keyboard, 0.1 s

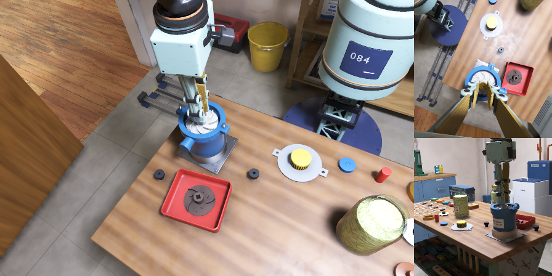R -72 503 422, -1 100 0, -23 0 -97, 22. Camera 1481, -9 83 55, 99 11 0

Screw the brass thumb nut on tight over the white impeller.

> e9 x22
